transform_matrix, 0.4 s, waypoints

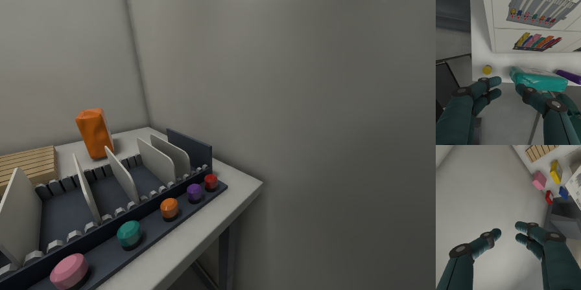R 541 -132 644, 73 46 -50, -66 65 -37, 23, tips 0 -21 145, 12 19 146, -12 20 147. L 311 548 128, 1 -15 -99, 9 -98 15, 23, tips 0 21 145, 12 -20 146, -12 -19 146. Base. Head -45 24. Camera 171 -65 204, 65 -64 -41, -71 -71 0
right matrix: -0.160 -0.662 0.732 0.541 -0.604 0.652 0.458 -0.132 -0.781 -0.369 -0.504 0.644; gripper: 0.023; thumb: 0.000 -0.021 0.145; index: 0.012 0.019 0.146; middle: -0.012 0.020 0.147
left matrix: 0.995 0.094 0.013 0.311 0.095 -0.984 -0.148 0.548 -0.001 0.149 -0.989 0.128; gripper: 0.023; thumb: 0.000 0.021 0.145; index: 0.012 -0.020 0.146; middle: -0.012 -0.019 0.146
base: 0.000 0.000 0.000
head: -0.783 0.420

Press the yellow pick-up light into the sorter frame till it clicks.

right matrix: -0.160 -0.662 0.732 0.541 -0.604 0.653 0.458 -0.133 -0.781 -0.369 -0.504 0.644; middle: -0.012 0.019 0.147
left matrix: 0.997 0.076 0.016 0.309 0.077 -0.985 -0.155 0.592 0.004 0.155 -0.988 0.074; thumb: 0.000 0.020 0.145
